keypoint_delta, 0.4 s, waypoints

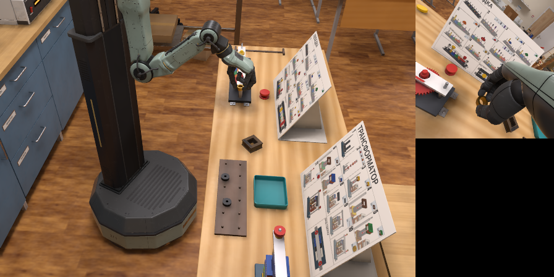R 147 914 1360, 0 100 -1, 99 0 -10, 18, tips 20 37 148, 31 74 150, 8 73 149, -14 51 67. Base. Camera 1053, 1 66 75, 100 -2 0

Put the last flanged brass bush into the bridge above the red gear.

R512494598514499498485499505t504524492i497487496m500489495r500501500 B500500500
